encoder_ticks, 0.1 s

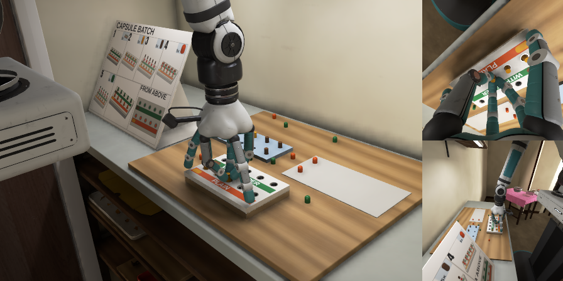R joints 3 34 130 -1 16 -2, 441 -23 53, 0 -1 -100, 100 0 0, 5, tips 0 -10 146, 90 -29 145, 7 9 147, -6 8 147, -95 -31 143. Torso joints 807. Base. Camera 2 -589 451, 53 74 -41, 79 -61 -8
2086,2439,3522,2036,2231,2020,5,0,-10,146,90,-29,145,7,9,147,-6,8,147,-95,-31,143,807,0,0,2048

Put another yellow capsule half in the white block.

2086,2446,3522,2035,2224,2021,0,0,-2,142,90,-29,145,2,3,143,-2,1,143,-96,-31,143,807,0,0,2048
